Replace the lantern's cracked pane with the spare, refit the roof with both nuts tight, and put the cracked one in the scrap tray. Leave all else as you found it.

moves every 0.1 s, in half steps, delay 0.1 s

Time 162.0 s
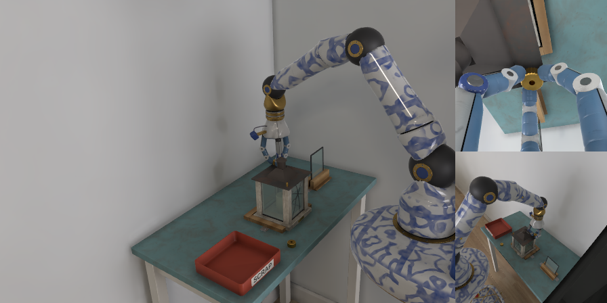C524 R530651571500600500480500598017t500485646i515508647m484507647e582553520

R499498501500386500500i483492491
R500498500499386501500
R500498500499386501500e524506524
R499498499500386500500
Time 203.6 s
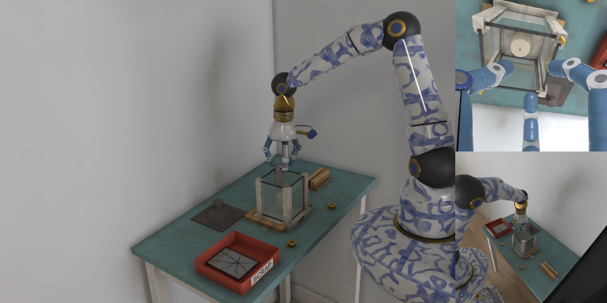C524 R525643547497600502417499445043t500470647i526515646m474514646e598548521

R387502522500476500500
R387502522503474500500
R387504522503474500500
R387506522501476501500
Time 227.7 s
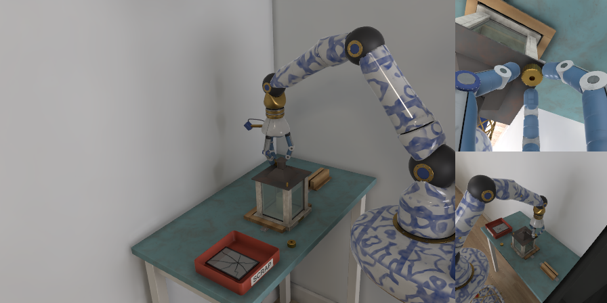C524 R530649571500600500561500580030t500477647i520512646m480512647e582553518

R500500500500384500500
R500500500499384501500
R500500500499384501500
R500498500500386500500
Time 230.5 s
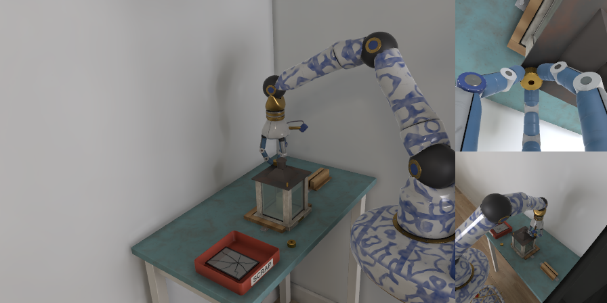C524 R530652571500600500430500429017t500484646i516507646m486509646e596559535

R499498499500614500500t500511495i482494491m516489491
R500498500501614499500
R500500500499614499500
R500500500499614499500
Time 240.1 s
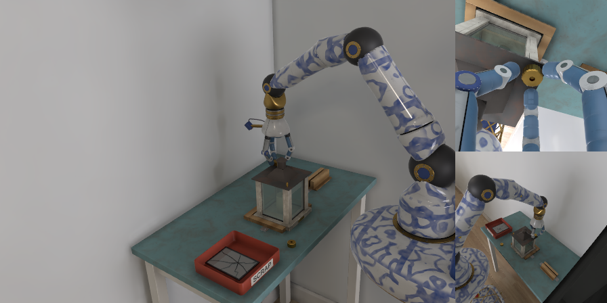C524 R530650571500600500567500574030t500477647i520511647m480511646e581553518

R500500500499386501500
R501498501499386501500
R500498500499386501500
R500500500499386501500
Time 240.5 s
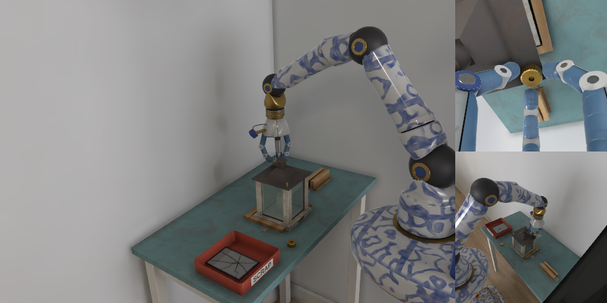C524 R530650571500600500486500599030t500477647i520511647m480511646e585553522

R500500500500386500500
R500500500501384501500
R500500500499386501500
R501500501499384501500e523510525
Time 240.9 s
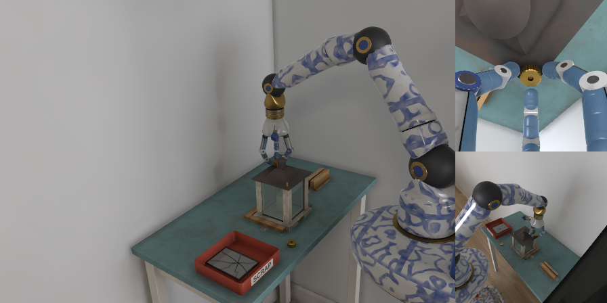C524 R530650571500600500409500542030t500477647i520511647m480511646e589555527

R501500501501384501500
R500500500501386501500
R499498499500386500500
R500498500500384500500
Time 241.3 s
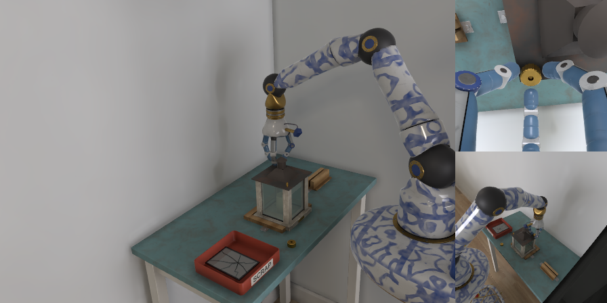C524 R530650571500600500405500467030t500477647i520511647m480511646e593556530

R500500500500386500500e523518528
R500502500500386500500
R501506501499386501500
R501508499499386501500
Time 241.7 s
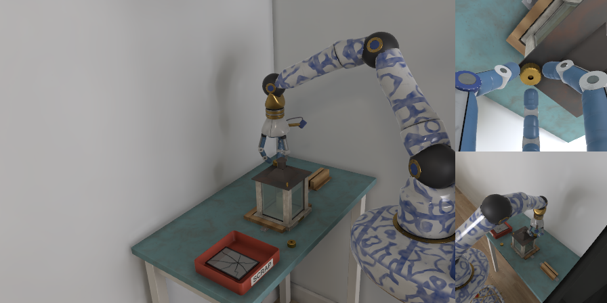C524 R530650571500600500465500406030t500477647i520511647m480511646e597560536

R500510500501384501500t500505499i497498500m502499500
R500506500501384501500t500506500i495498500m504498501
R500502500501406501500t500506500i495497500
R500500500500492500500t500505500i495497500m504498500
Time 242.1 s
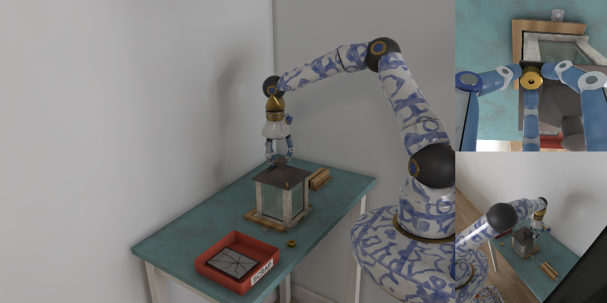C524 R530652571500600500550500414025t500480647i518510647m481511647e601564542

R500500500500576500500t500500499i495497500m505497500
R499500499500610500500t500503499i498499499m502498499e485482480
R501500499499616499500t500507497i491496495m508495496
R500500500499616499500t500513495i484494491m513492492
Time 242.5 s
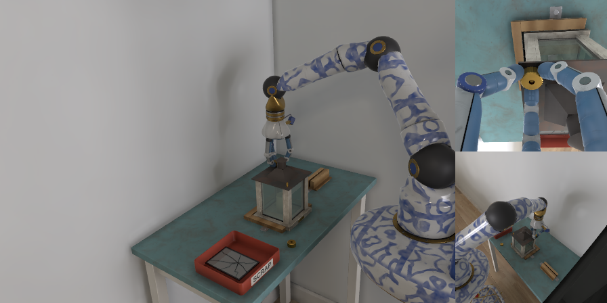C524 R530652571500600500520500402020t500482647i517508648m485509648e600563540

R499498499500616500500t500515493i481493490m517490490
R499498499500616500500i481493490
R499498499499614499500
R499498499499614499500
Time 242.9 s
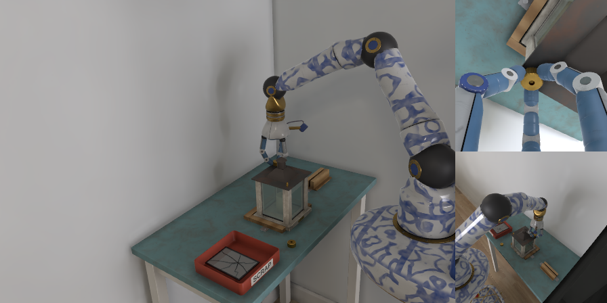C524 R530652571500600500436500423017t500484647i515507647m485509647e595559534

R499498499501616499500t500513494e483490481
R499498499501614499500
R500498500500614500500
R500498500500614500500
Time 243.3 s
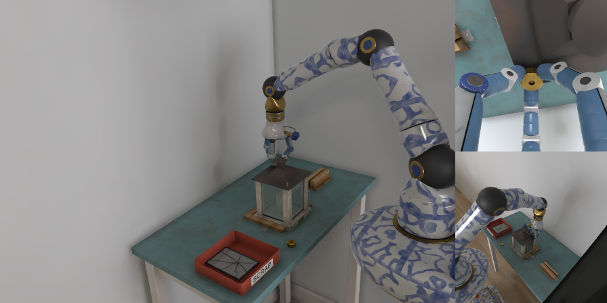C524 R530652571500600500400500500017t500484647i515507647m485509647e591556530

R500498500499614499500
R500498500499614499500
R500500500500616500500
R500500500501614499500
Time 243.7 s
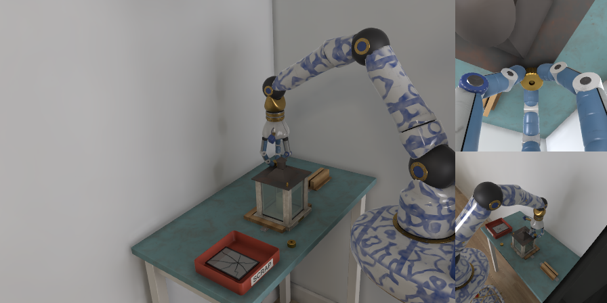C524 R530652571500600500436501577017t500484647i515507647m485509647e587555525

R500498500501614499500
R500500500500616500500i481494490
R501500501500614500500e487498488
R501500501499616499500
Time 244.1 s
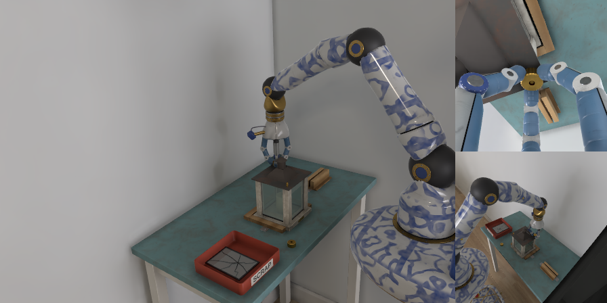C524 R530652571500600500519500598017t500485646i515508647m485509647e582553520

R500500500500616500500
R501500499501614499500
R501500499500612497500
R501500499499614499500
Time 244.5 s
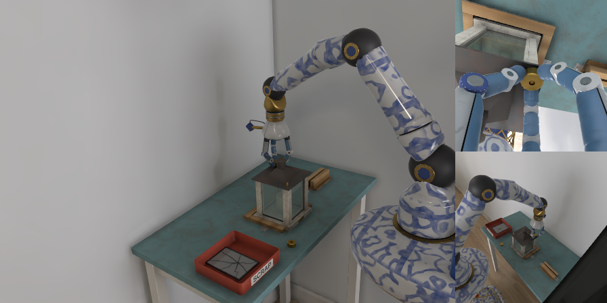C524 R530652571500600500593500538017t500485647i515508646m485509647e577553516

R501500499500614500500t500509496i486496494m512493494
R501500499501616499500t500503499i496499499m504498499
R501500499500604497500t500499500i501500500m499500500e487502488
R501500499499562499500t500499500i501501500m499501500
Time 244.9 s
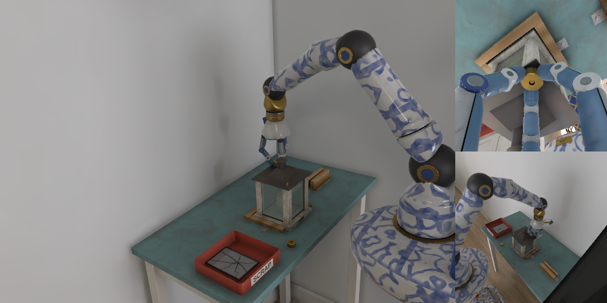C524 R530652571500600500593500463018t500484647i516508647m485509647e574554513

Rt500498499i501502499m498501499
R499500499500502500500t500498499m498501499
Rt500495500i504504500m495502500
R500500500t500495500i504504500m496502500
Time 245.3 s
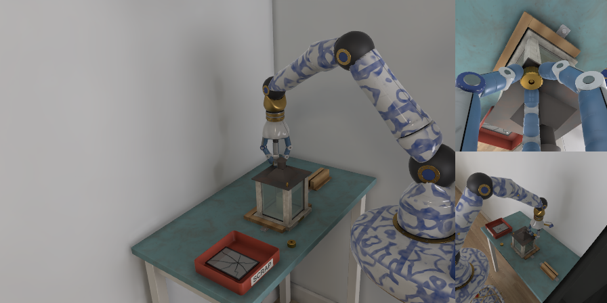C524 R530652571500600500579500439023t500481647i518509646m483510646e573554512

R500498500500486500500
R500494500500444500500i501501500
R501492501501406501500i499500500
R503492500501394501500
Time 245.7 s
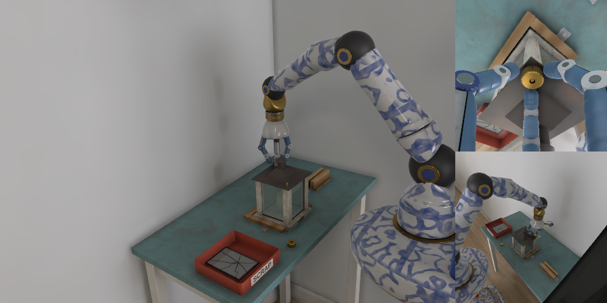C524 R529651571500600500590500455032t500476647i522512647m480511646e574554513

R501492499500392500500
R500496500500390500500
R499500501499392501500
R500500500499390501500
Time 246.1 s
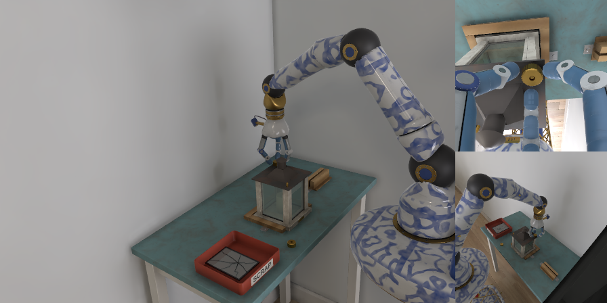C524 R530650571500600500593500536031t500476647i520512646m480512646e578553516

R500500500499390501500
R500498500500392500500
R500498500501392501500
R500500500499390501500e523502522
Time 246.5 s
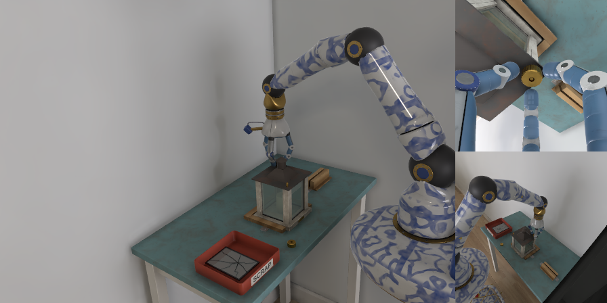C524 R530650571500600500536500593031t500476647i520512646m480512646e581553519

R500500500499390501500
R501500501499392501500
R501500499500392500500
R500500500500392500500
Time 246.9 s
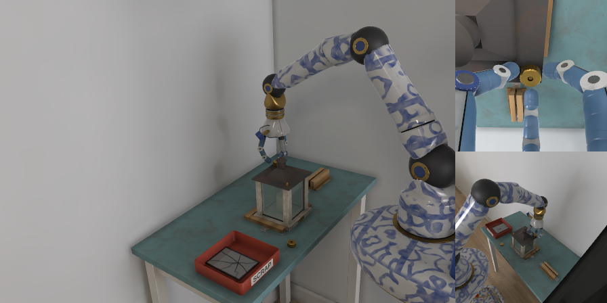C524 R530650571500600500455500589031t500476647i520512646m480512646e586553523

R500500500500392500500
R500498500499390501500
R500500500499390501500
R500502500501390501500e522512524
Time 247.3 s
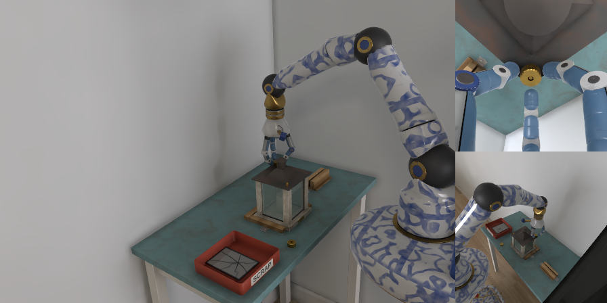C524 R530650571500600500404500527031t500476647i520512646m480512646e589555527

R500506500501390501500
R501508501500392500500
R500508500500390500500t500504500i497498500m503498500
R500504500500390500500t500505500i496498500m504498500
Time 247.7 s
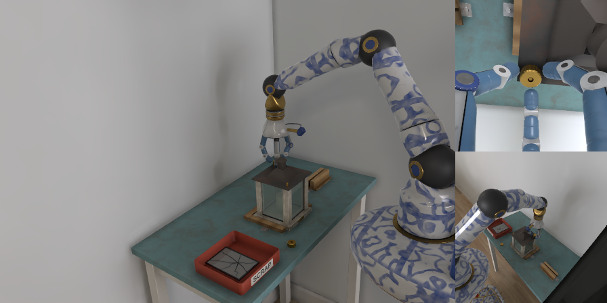C524 R530651571500600500416500446031t500476647i520512646m480512646e594557532

R501502499500406500500t500505500i496498500m504498500
R500500500500448500500t500505500i496498500m504498500
R500500500499484501500t500505500i496498500m504497500
Rt500499500i498499500m504497500
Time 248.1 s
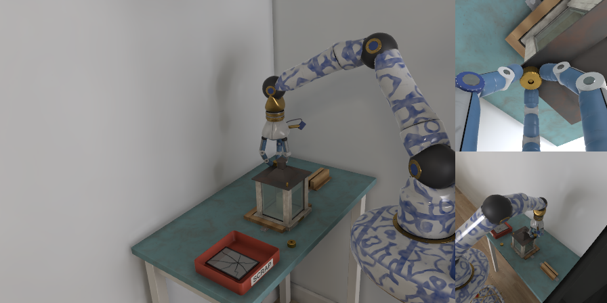C524 R530652571501600500466500406022t500481647i517510647m483510646e596560536

Rt500502499i498498499m501499499
Rt500511495i488492493m511493493
Rt500519491i480488487m519489487
Rt500520490i477486485m522488486
Rt500519490i477486485m522488486
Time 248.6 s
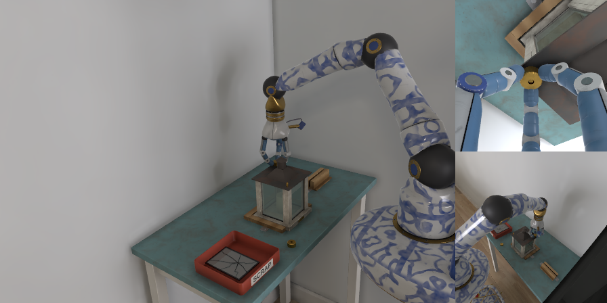C524 R530652571500600500467500406017t500484646i515509646m486508645e597560536

R500498500501532499500
R500498500501576499500
R500498500500600500500t500520489i476484484m523486485
R500498500500606500500t500521488i475484482m523486484e486488483
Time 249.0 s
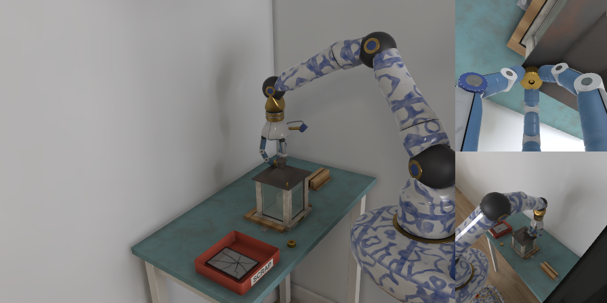C524 R530652571500600500434500425017t500484646i515509646m487509645e595559534

R500498497500606500500
R500500497500604500500
R499500499499606499500
R499498499499606499500
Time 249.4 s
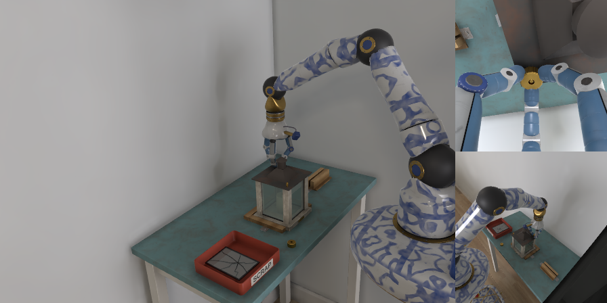C524 R530652571500600500400500496016t500484646i515509646m487508645e591556530

R499498499500606500500
R500500497500606500500
R499500499500606500500
R499500499501604499500e486496486
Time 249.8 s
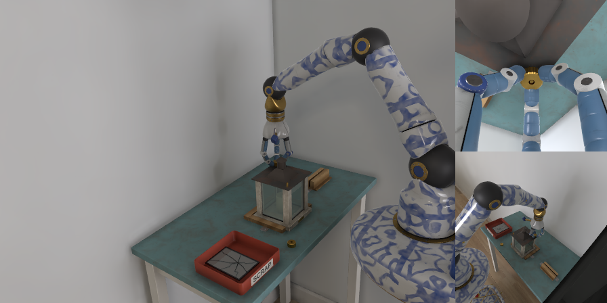C524 R530652571500600500428500570016t500484646i514509646m487509645e587555525

R499500499501590499500
R499498499500566500500
R499498499500552500500
R500500500500550500500
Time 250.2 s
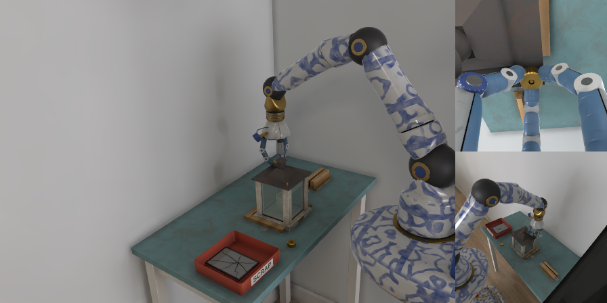C524 R530652571500600500482500598016t500484646i515509646m487509645e584554523

R500500500500550500500
R499498499500550500500
R499498499500550500500m522485485
R500500500500548500500
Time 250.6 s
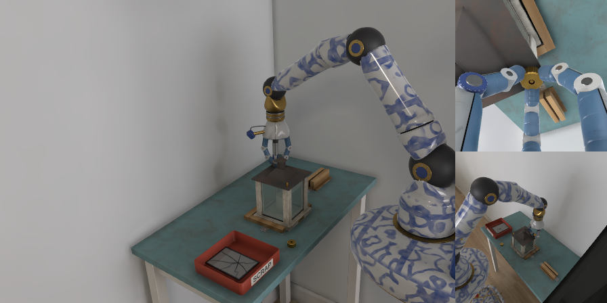C524 R530652571500600500520500598016t500484646i515509646m487509645e583553521

R500500500500548500500
R500498500499548499500
R500500500499550499500
R500500500501550499500
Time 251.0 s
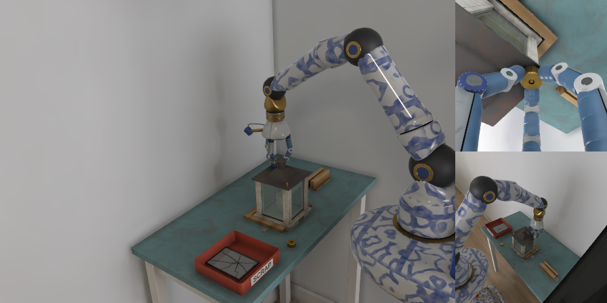C524 R530652571500600499555500584016t500484646i515509646m487508645e581553519

R500498500501550499500
R500500500500550500500
R500500500500550500500
R500500500500550500500i474485483m520483485
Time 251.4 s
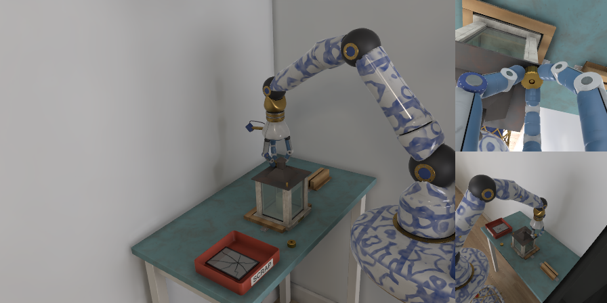C524 R530652571500600500582500557016t500484646i516507646m488509645e579553517

R499500501500540500500
R499500501500526500500i472488483m517481486
R500500500500518500500
R500500500500516500500t501521488i473491483m517479485
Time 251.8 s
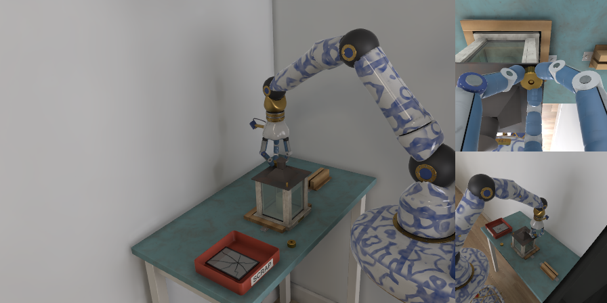C524 R530652571499600500594501533016t500484646i516504646m489511645e577553516

R500500500501516499500
R500500500501518499500t501521488i472493483m516477484
R500500500500528500500
R500500500500540500500t501521488i471494483m516475484
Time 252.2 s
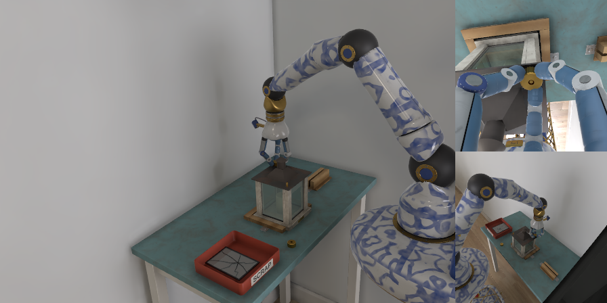C524 R530652571500600500599500517016t500484646i516504645m489512645e576553515

R501498499499538499500e499502499
R501498499499528499500t501521488i471495484m515474484
R500500500500520500500
R500500500500496500500t501521488i471497484m514472484
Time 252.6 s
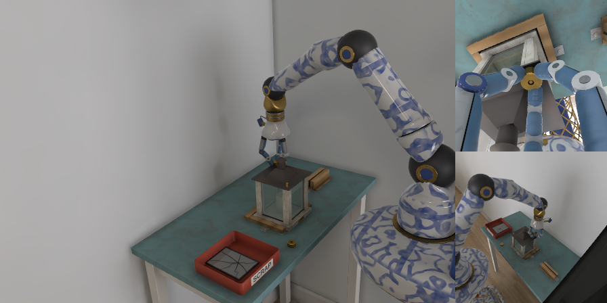C524 R530652571500600500600500494016t500484646i515504645m489512645e576554515

hold
Rt501521488i471497484m515471483
Rt501521488i471497484m515471483
Rt501521488i471498484
Rt501516492i478494488m514478487
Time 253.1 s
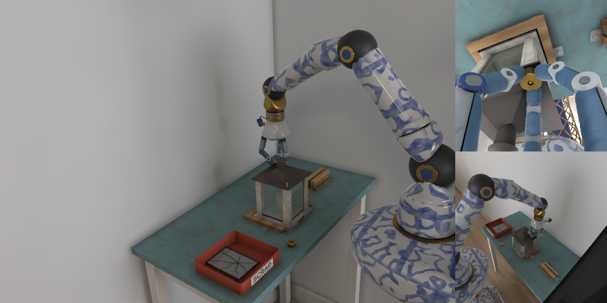C524 R530652571500600500600500500016t500484646i514505645m488511646e576554515

Rt500506498i492499497m505493497
Rt500499500i501499500m500501500
Ri501501500m499501500
Rt500498500i501501500m498500500
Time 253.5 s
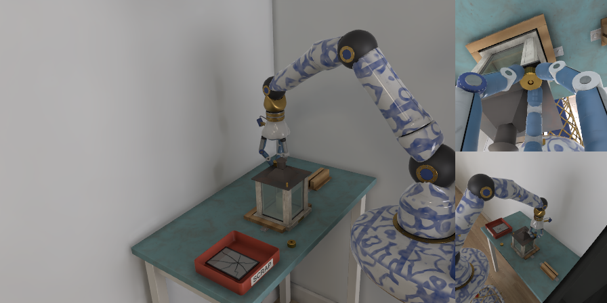C524 R530652571500600500600500500019t500482647i516505646m488513646e576554515

Rt500498500i501501500m497500500
Rt500494500i504504500m494501500
Rt500491500i506507500m492501500
Rt500491500i506507500m493500500
Ri503504500
